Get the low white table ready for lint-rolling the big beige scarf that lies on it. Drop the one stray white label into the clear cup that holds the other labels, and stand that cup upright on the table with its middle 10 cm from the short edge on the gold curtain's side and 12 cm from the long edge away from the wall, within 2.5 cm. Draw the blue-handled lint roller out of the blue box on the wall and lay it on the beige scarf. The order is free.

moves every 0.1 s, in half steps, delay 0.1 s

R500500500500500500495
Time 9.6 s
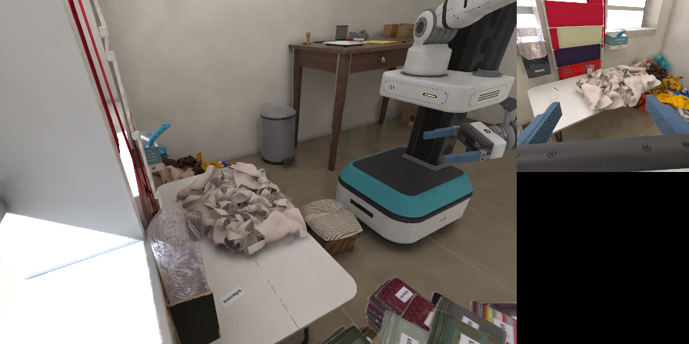C530 R613578409403520512510489599110e667477426

R491498498
R477496492499496498490
R454494481499492496500
R428490471500488494494
R408488464500486492500
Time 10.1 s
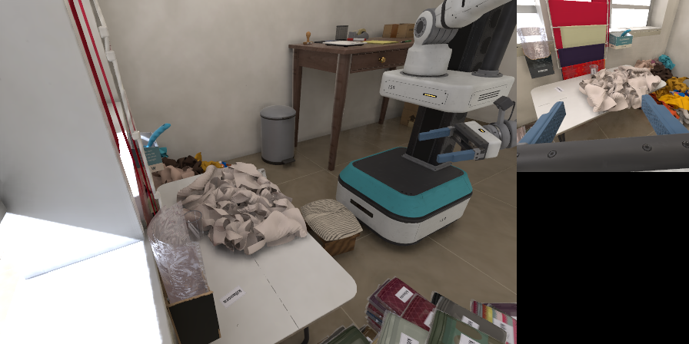C530 R606578407403521509506489599095e664475426

R397484463497484490495
R393484462497482490500
R392484460497482490495
R392486460499482490500
R392484460499482490494
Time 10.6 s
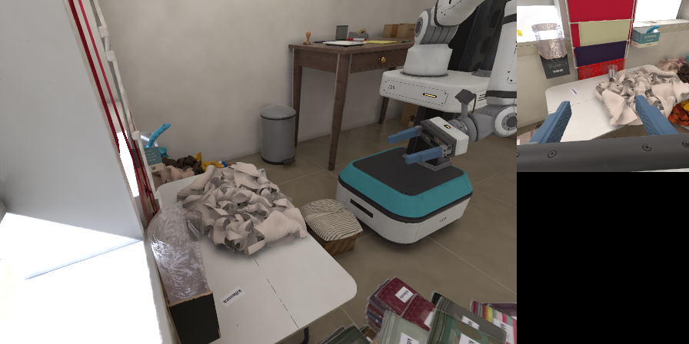C530 R581574397405529495492490599083e644469430

R392482460499482490500
R394484460499482490495
R394484460500484492500
R393484462502484491495
R393484462502486491500
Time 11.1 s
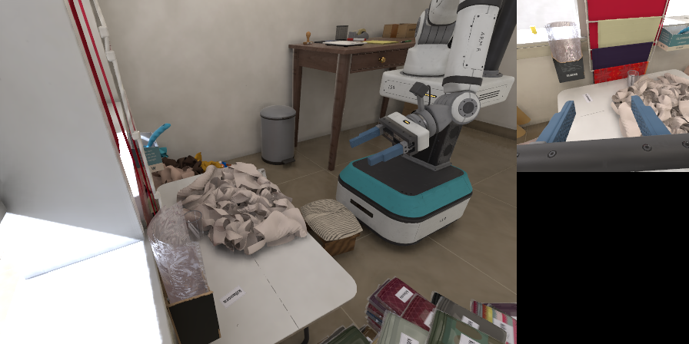C530 R554571387409537483478491597068e625466437

R393482462503486489495
R395484461503486489500
R393484462503486489494
R395486461503486489500
R395484461503486487495
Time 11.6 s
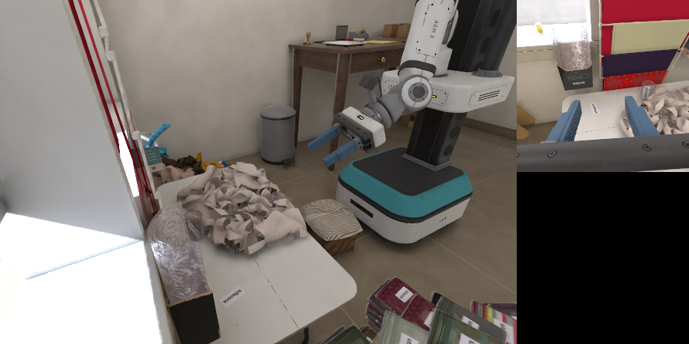C530 R527567378415546474466490594056e610468443

R395484461501484487500
R394484460497482488500
R397486461496480491500
R403482461492478492500
R422482469490480494500
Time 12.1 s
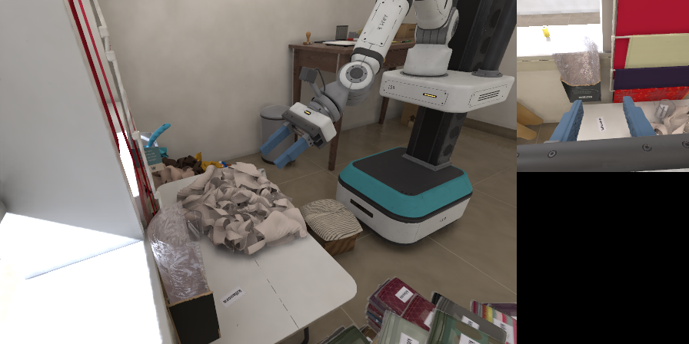C530 R501564368425554462452495588051e597477448

R444484477491484498497
R471488485
R487494491
hold
R499500498
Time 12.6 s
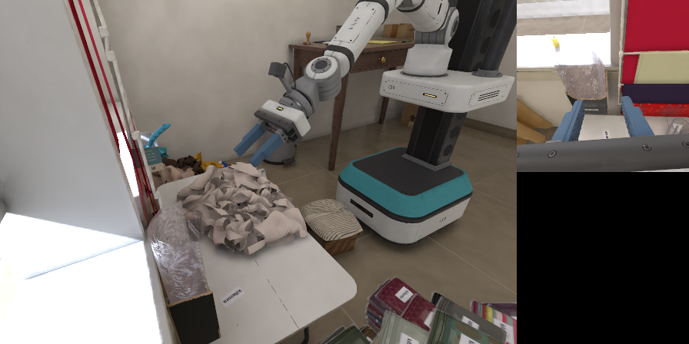C530 R491561364429553453445500583048e590485450

hold
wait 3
R500504500
R500512500e498512501
R500522500e501522502
R500532500e501532502
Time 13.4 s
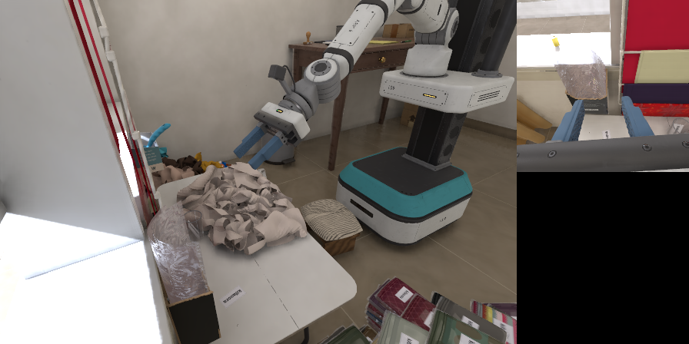C530 R491563364429553453445500583048e590486450

R500538500e501538502
R500546500e498544501
R501550502e498546501
R500546500e498544501
R500536500e501538502
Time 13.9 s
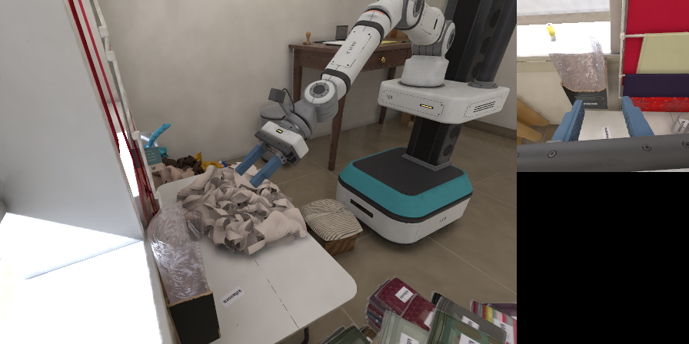C530 R491574364429553453445500583048e589496450

R500536500e501538502
R502542499e501542502
R500544500e499544502
R500542500e500542500
R500536500e501538502
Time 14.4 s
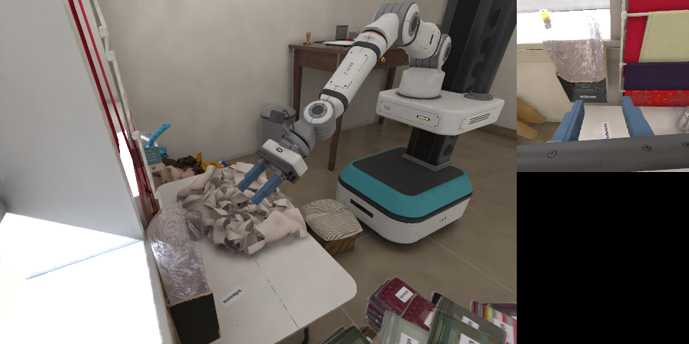C530 R491585364429553453445500583048e589507450

R500540500e500540500
R500538500e501538502
R501540502e501538502
R500538500e501540502
R500540500e501542502
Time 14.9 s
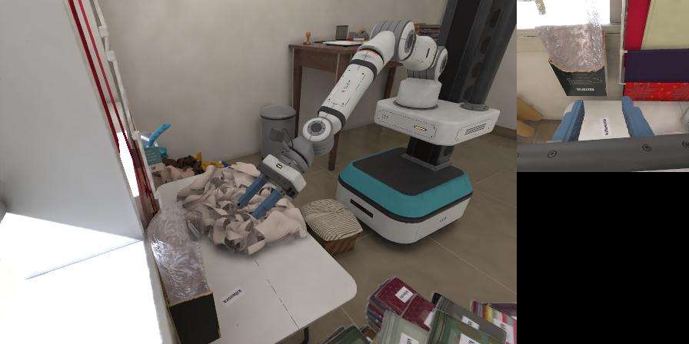C530 R491595364429553453445500583048e589517450

R500542500e500544500
R502544499e500544500
R500542500e500542500
R500540500e500540500
R500538500e498538501
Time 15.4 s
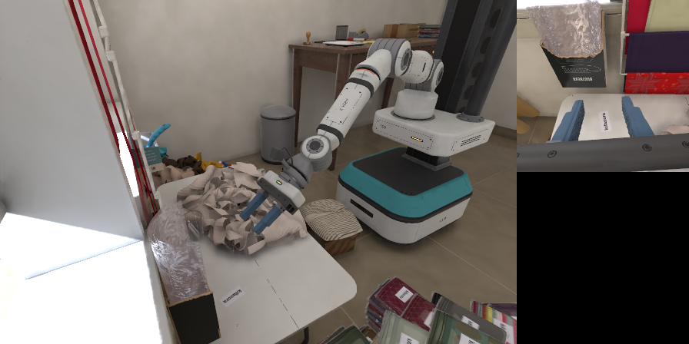C530 R491605364429553453445500583048e589528450

R500536500e500536500
R500534500e501536502
R500538500e501540502
R500542500e501542502
R500542500e500542500
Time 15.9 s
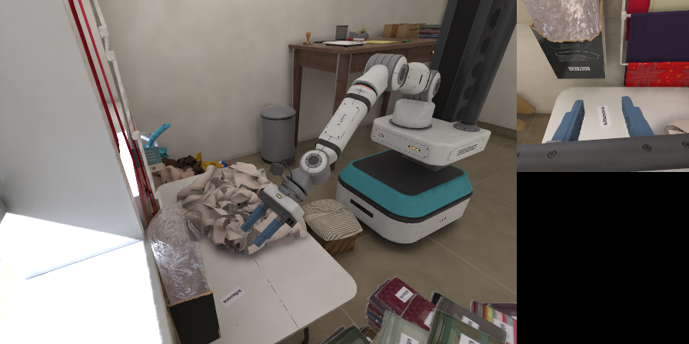C530 R491615364429553453445500583048e589537450

R500540500e500540500
R500538500e501538502
R500536500e501538502
R502540499e501540502
R502542499e501542502
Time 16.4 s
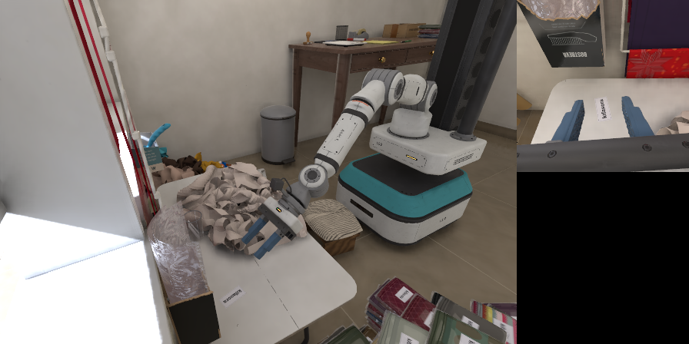C530 R491625364429553453445500583048e589548450

R500540500e501540502
R500530500e501534502
R500520500e501524504
R500512500e501516502
hold
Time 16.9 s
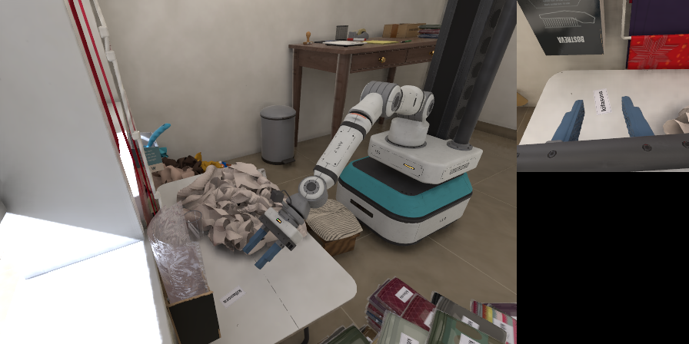C530 R491633364429553453445500583048e590557450

hold
hold
R497510497498498501500
R492522492
R482540486
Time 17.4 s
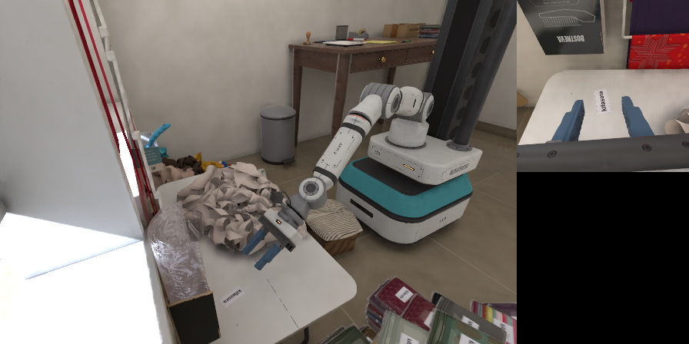C530 R491634364429553452444500583048e590558450

R474550480499498502500
R472558479497498505500
R472556479497498505500
R476548481
R482540486499498502500
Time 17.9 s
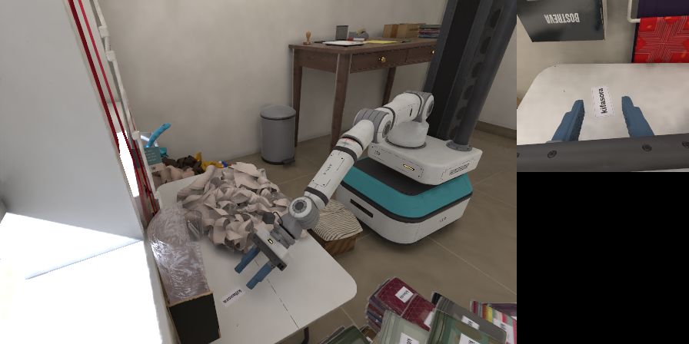C530 R485647359429551451443500582048e587577449

R489528490
R495522495
R497516497
R498510499
hold
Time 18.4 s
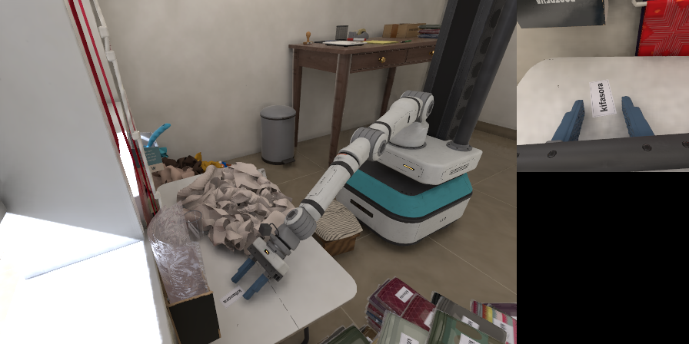C530 R483653357429550450442500582048e587593449

R500502500
hold
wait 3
R500500500500500500494
R500502500500500500460
R500502500500500500460
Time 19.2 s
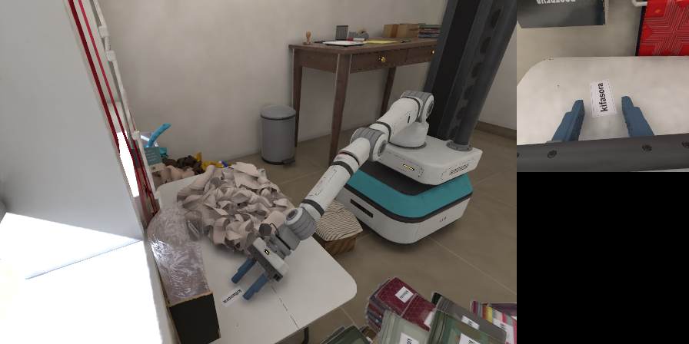C530 R483653357429550450442500582046e587593449

R501502502500500500460
R501502502500500500467
hold
hold
hold
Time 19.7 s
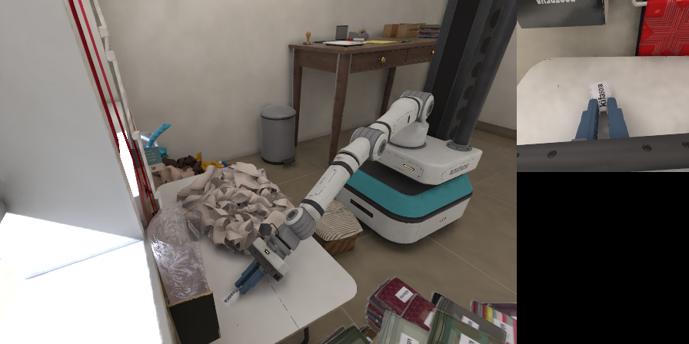C530 R483653358429549450442500582010e586593449

hold
hold
R501496502
R503486503
R503466505
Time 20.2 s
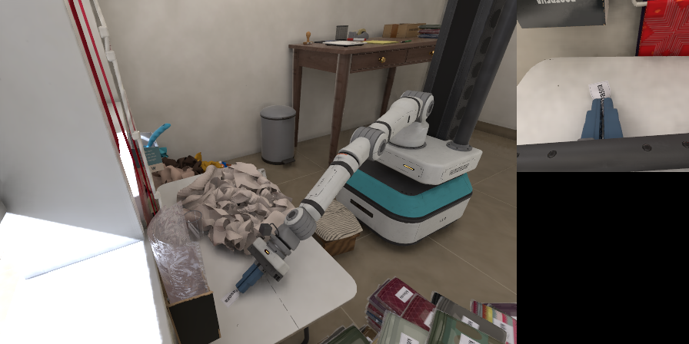C530 R483653358429550450442500582002e587593449

R504446509
R506430515
R508426521
R507438519
R505458513
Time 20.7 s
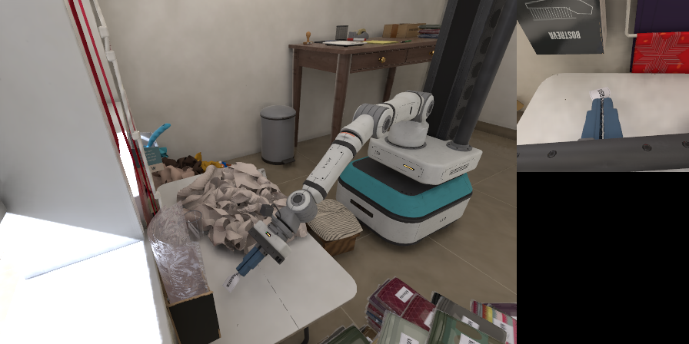C530 R484638361429549450442500582002e586574450

R503480505
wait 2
R500500500
hold
R499496504497504497500
R496492509489510490500
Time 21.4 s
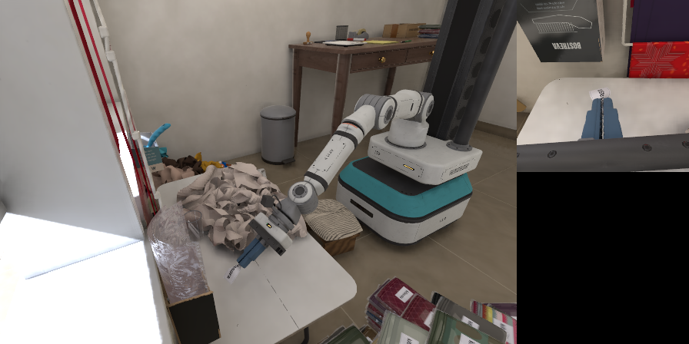C530 R485635362429550450442500582002e587566451

R491482521475522482500
R486472535459536469500
R482460548448546460500
R481458555440552454500
R480458557438556452500
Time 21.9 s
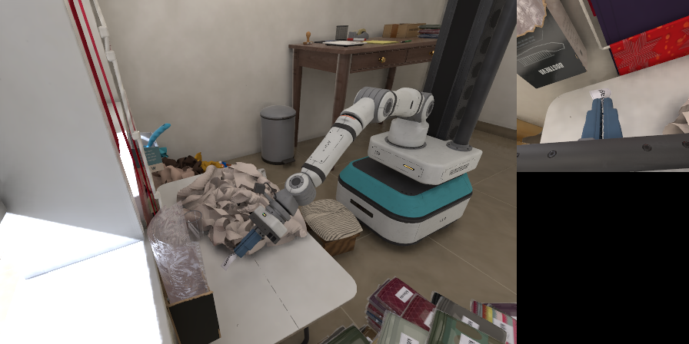C530 R482629368428551453465532588002e586560453

R482458556436556453500
R479462555436556453500
R475468554434558455500
R471480549435558457500
R465488548436560461500
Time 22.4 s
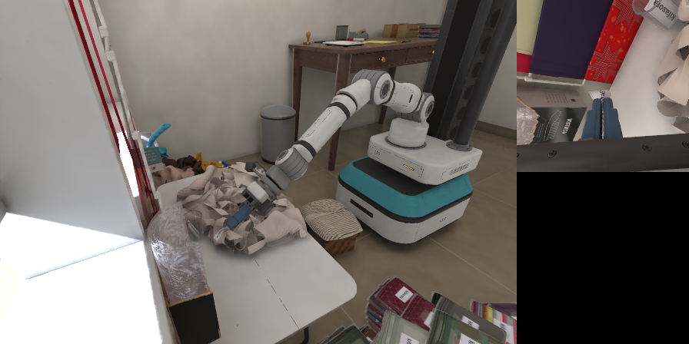C530 R477620382428556459527577558002e584549460

R461496548436562461500
R458500546436564461500
R458500546436564463500
R460500546436562463500
R460500546435564463500
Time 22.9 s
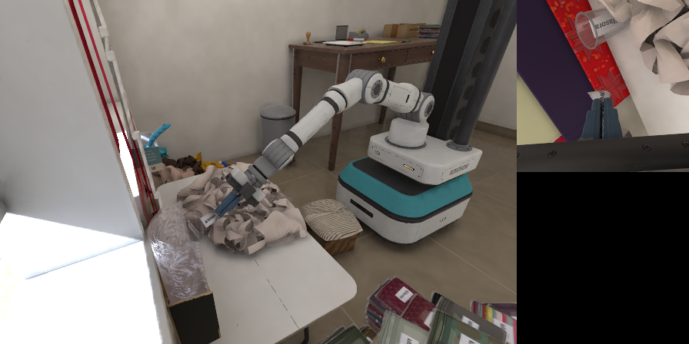C530 R467619393427560466567573486002e580551464

R461502548435564463500
R462502543437562465500
R462500543439558466500
R471502532449548470500
R480498526463534479500
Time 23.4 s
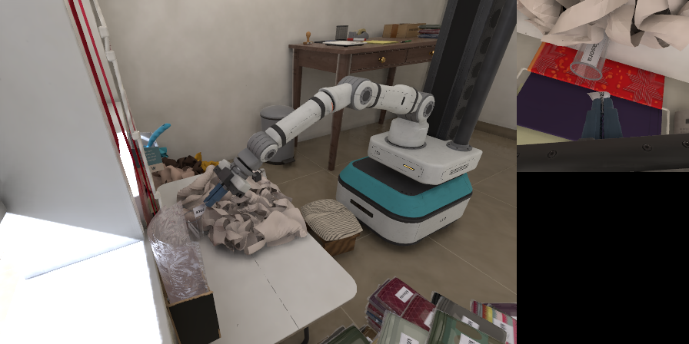C530 R457619404430565471556526421002e575557469

R489498513480520489500
R493500506491510496500
R498500501
R500500500500500500500
hold
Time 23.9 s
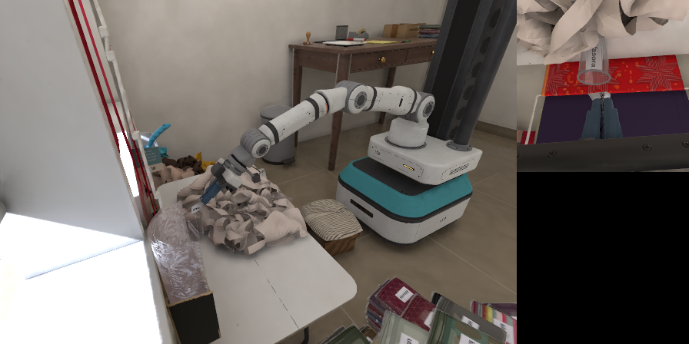C530 R454619408431567471543505410002e573560471

hold
R494504502
R488510503501500498500
R485522504
R485530504
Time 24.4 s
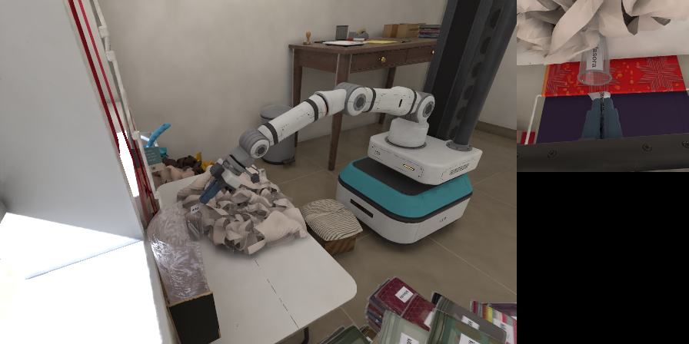C530 R453620408432568472543505410002e572563471

R486538504500500500500
R492538502
R498530499
R500518500500500500517
R500510500
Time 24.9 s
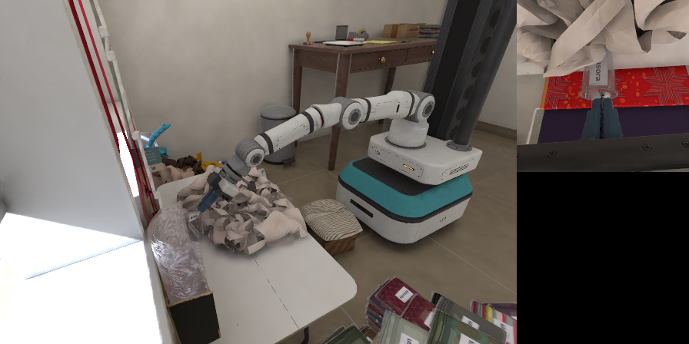C530 R451628409432568472543505410002e570574471

hold
hold
hold
hold
R502494499509492504507
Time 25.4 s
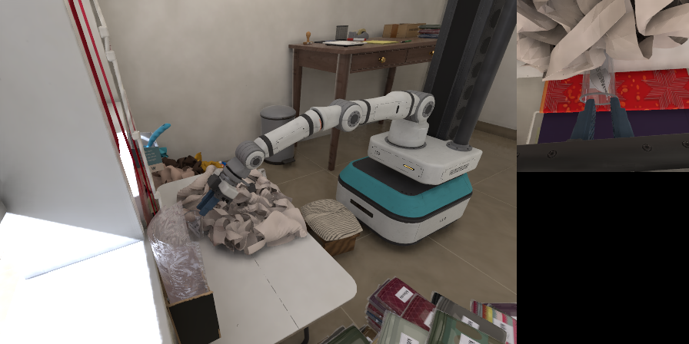C530 R451630409433568472543505410019e570575471

R506488500521480511515
R511476501539462521500
R514470505553448529515
R514472505564440533500
R512480505571440535507
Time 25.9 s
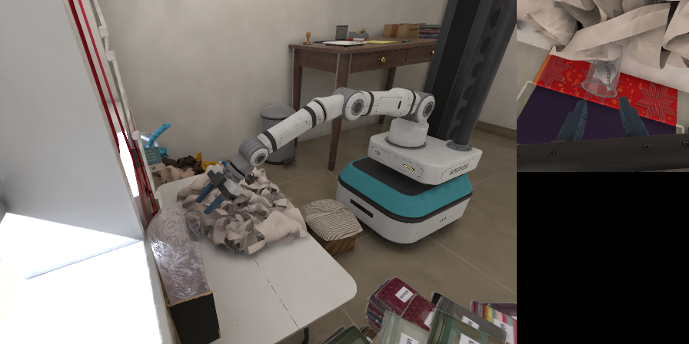C530 R453625409430566472563538432041e572566471

R505492505575440534500
R501500504578442535507
R497508505579444535500
R497508503579444535507
R495508503579444533500
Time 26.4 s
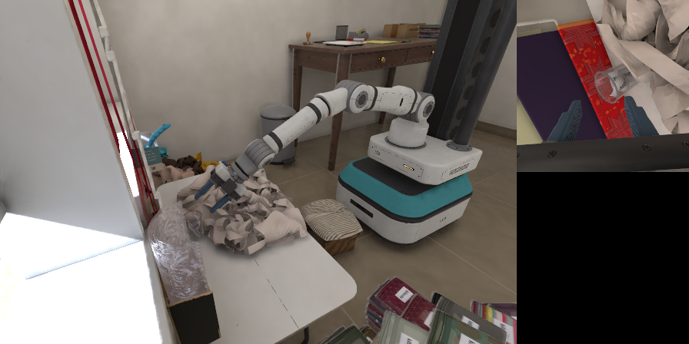C530 R453624410424561476561579507059e574559470

R494508502577444534506
R496506501578444535500
R496508501579444535507
R496508501579444535500
R496508501577446534504
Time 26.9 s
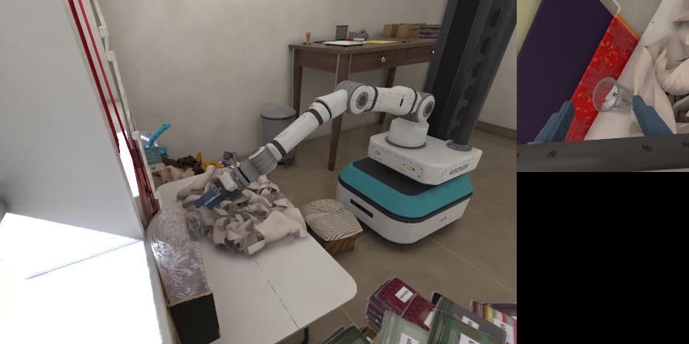C530 R452626411419553476516559579075e574560469

R496508499575446532500
R498506499570450531500
R498506501554460525500
R500504500535474516500
R498502501517488508500
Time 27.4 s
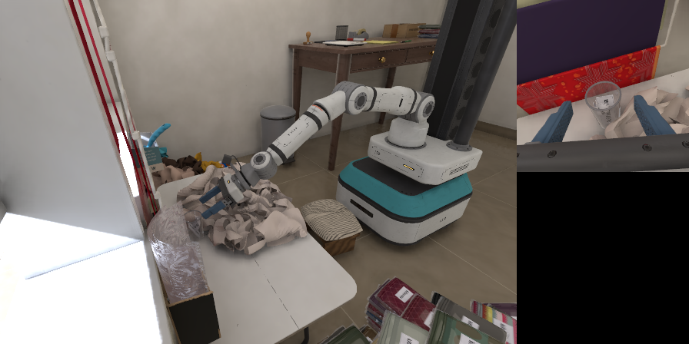C530 R452628411417547471470505595080e573560470

R500500500507496502500
R500498500
hold
hold
hold
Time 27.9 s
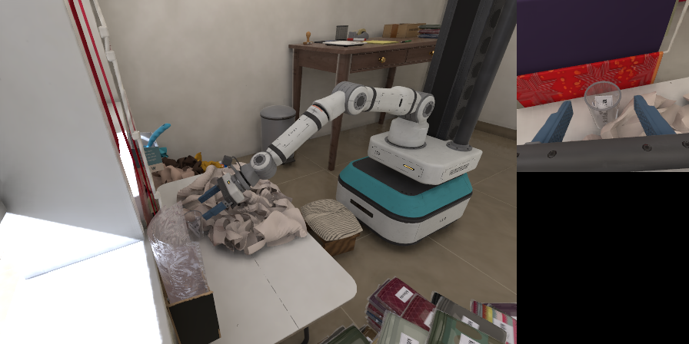C530 R452629411417547470466500594080e573561471

R493506498499500502500
R484514496
R475526492499498502500
R468526488499498504500
R468528488499498504500
R472524489499498504500
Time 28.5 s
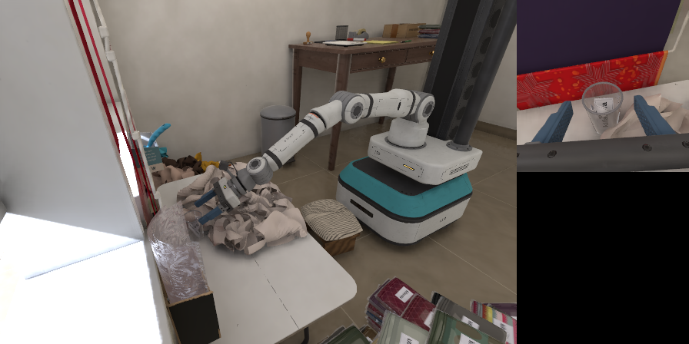C530 R447633409416546469466500594080e571570470

R480516493
R486512493
R490504494
R495504495
hold
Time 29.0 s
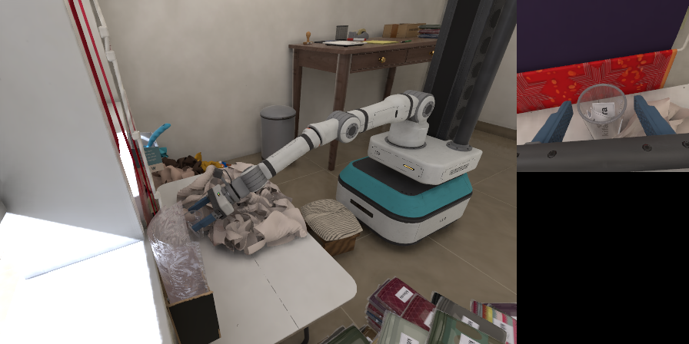C530 R443637407416544469465500594080e570587470

hold
R500500500
R500502500498500501468
hold
R500500500500500500500
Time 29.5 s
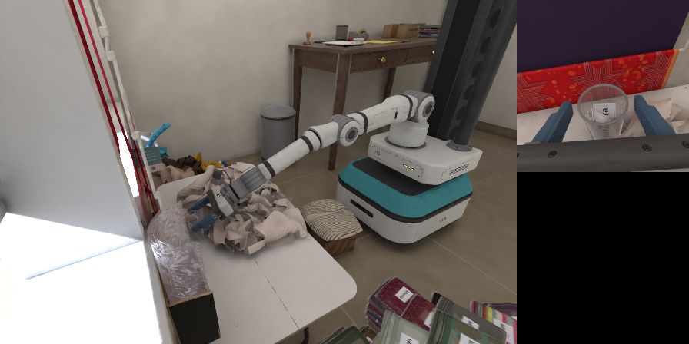C530 R442638407416544468465500594078e570589470

hold
hold
hold
R500496500
R500488500
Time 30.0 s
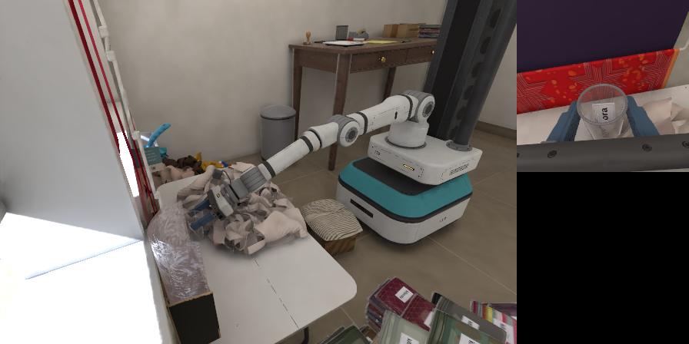C530 R442638407416544468465500594056e570589470

R502472499
R502456499
R503436497500502500500
R508420498500504500500
R512408497500506500500
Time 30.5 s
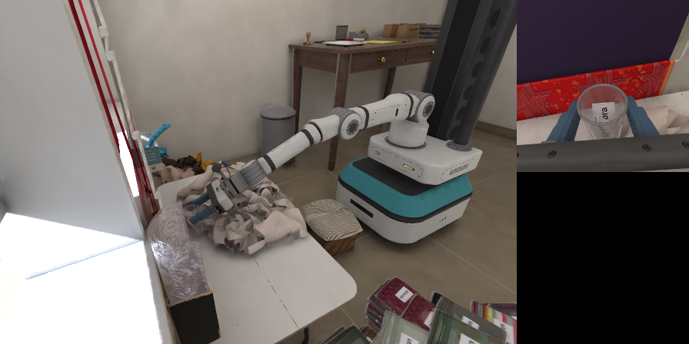C530 R442630407416544469465500594056e570581470

R512406499500506500500
R510422499
R508446500500504500500
R504470499
hold
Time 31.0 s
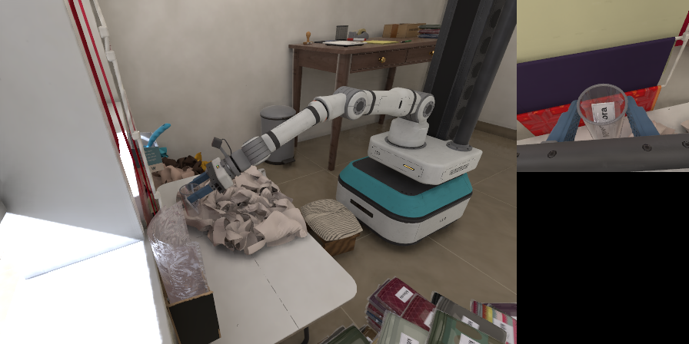C530 R445610406415544472469500595056e573564469

R500496500
hold
hold
hold
hold
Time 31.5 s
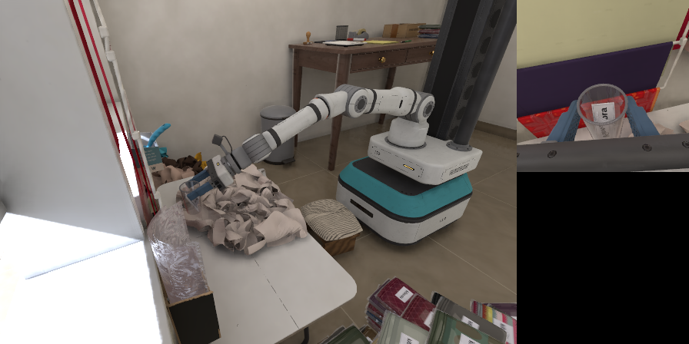C530 R445609406414544472469500595056e573563469

hold
hold
hold
hold
hold
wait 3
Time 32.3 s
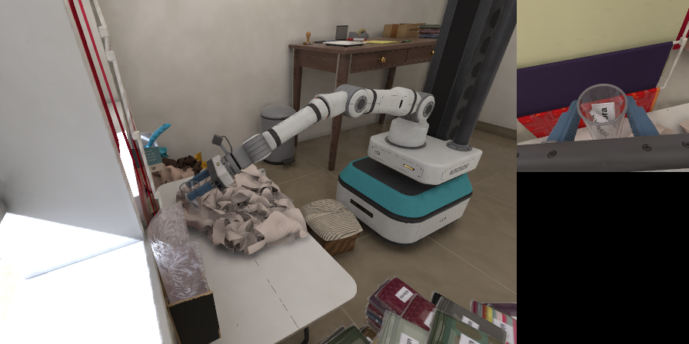C530 R445609406414544472469500595056e573563469

hold
R500498500
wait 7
R507498496
R518500491
R538498480
R554500471
R575498462499498498500
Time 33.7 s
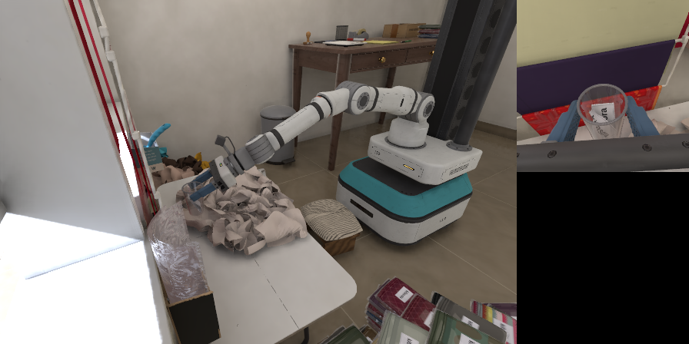C530 R448609404414544473469500595056e575559468

R588502456
R599498451
R604500448500498500500
R608498445500496500500
R609502442
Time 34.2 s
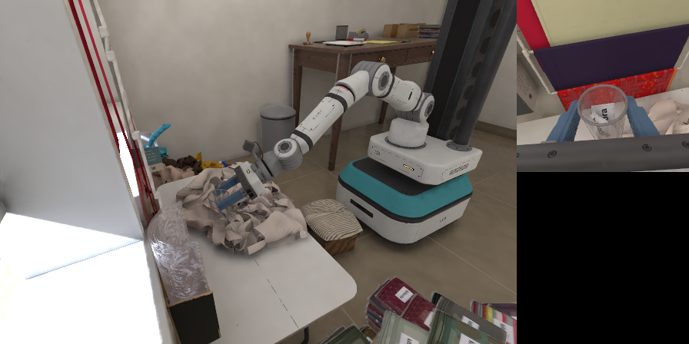C530 R470609393415544472468500595056e586543463

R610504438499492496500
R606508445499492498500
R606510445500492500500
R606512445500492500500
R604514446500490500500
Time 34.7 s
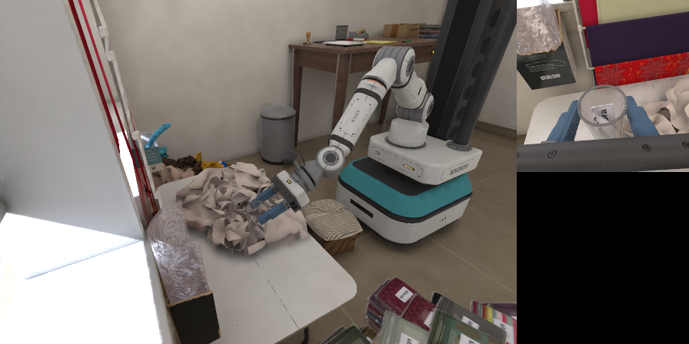C530 R497610379417544467463500593056e599533456

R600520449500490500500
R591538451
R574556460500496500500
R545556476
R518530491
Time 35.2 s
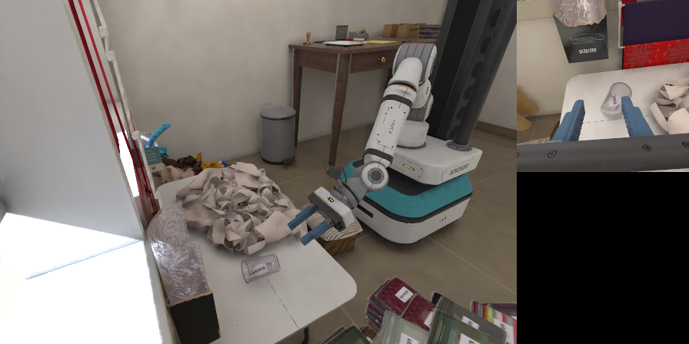C530 R521618367419544462457500590048e609532449

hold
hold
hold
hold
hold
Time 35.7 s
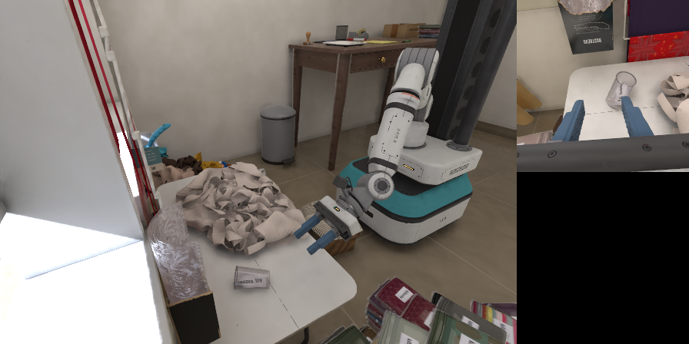C530 R523621366419544461457500590048e609534447

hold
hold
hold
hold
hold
